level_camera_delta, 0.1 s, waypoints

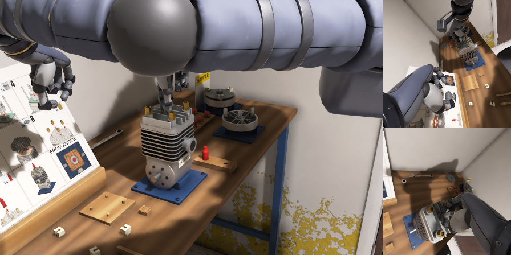R -61 364 911, 0 100 -1, -14 1 99, 12, tips 14 34 125, 25 62 126, 6 60 124, -10 43 56, -22 41 51. L -248 286 717, 0 100 0, -23 0 -97, 12, tips 17 -28 106, 17 -67 108, 7 -43 74, -10 -40 66, -22 -39 59. Base. Camera 1380, -1 42 91, 100 1 0

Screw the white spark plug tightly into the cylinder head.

R497500499500499500510t501494499i500506499m500507500r500499502l500500502 L500501500500500500501t499500500i500499500m500500500r500500500l500500500 B501500500
